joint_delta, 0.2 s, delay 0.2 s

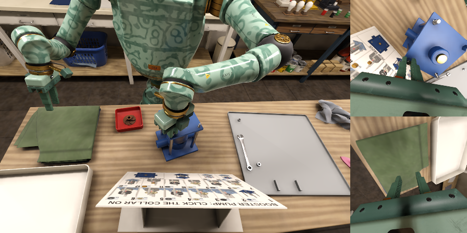R joints 22 35 -9 122 160 141 -134, 445 -316 172, 34 -2 -94, 91 25 33, 38. L joints 90 31 -91 92 119 -105 143, 495 138 196, -1 1 -100, -75 66 1, 12. Torso joints 389. Base. Camera 770 148 660, -59 -2 -81, -14 99 8

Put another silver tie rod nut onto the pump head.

R499499501499500499500500 L457497554496490453125488
